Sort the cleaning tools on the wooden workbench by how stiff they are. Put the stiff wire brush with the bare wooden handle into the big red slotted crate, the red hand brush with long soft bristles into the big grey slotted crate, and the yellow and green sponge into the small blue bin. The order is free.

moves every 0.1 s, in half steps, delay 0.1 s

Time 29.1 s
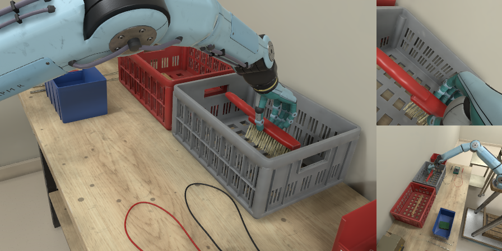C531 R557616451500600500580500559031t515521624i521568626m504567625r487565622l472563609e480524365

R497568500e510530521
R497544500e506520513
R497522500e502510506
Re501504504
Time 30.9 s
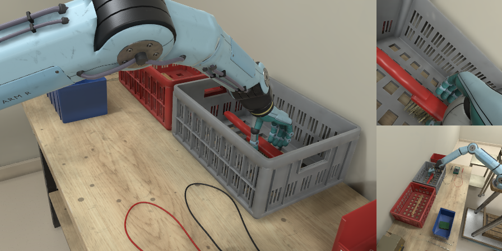C531 R557628451500600500581500559053t515512624i521581625m504579626r487578622l472577610e482531369

R499422498t500490500i500510500m500511500r500513500l501512499
R497396500t500489500i500510500m500511500r501512500l501509498
R497380500i500508500m500509500r501509500l500507497e480452477
R494372500t500496500l499505498e477448480
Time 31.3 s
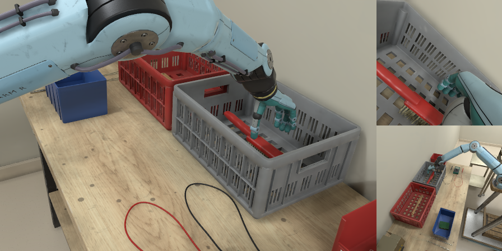C531 R558616451500600500581500559079t515499624i521593625m504593626r487594622l473593608e481526366

R492370497e473446478
R474376488e467436471
R453386480e457426463
R433404468e449416457
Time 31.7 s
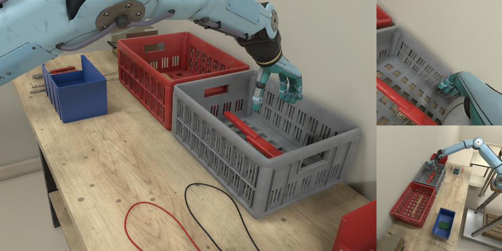C531 R556595450500600500581500559084t515497624i521596625m504596626r488597622l472597606e477517362

R423422466e443418456
R431444467e450432461
R446460475e461450473
R468476485
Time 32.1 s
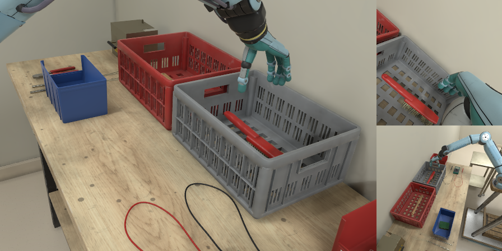C531 R544583445501600500581499559084t515497624i521596625m504596626r488597622l472597606e468503355

R483488493
hold
hold
hold
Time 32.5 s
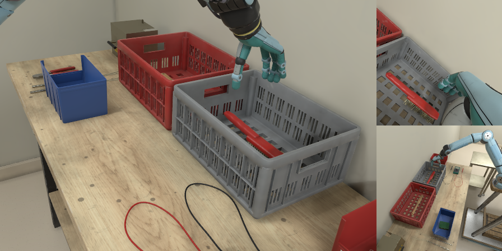C531 R542581444500600500581500559084t515497624i521596625m504596626r488597622l472597606e465500353

hold
hold
R497496500
hold
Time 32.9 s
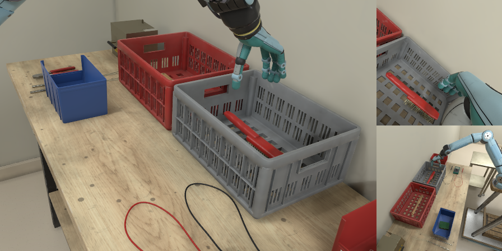C531 R542581444500600500581500559084t515497624i521596625m504596626r488597622l472597606e465500353

hold
hold
hold
hold
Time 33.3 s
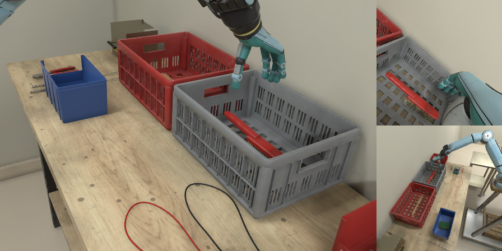C531 R542581444500600500581500559084t515497624i521596625m504596626r488597622l472597606e465500353

done
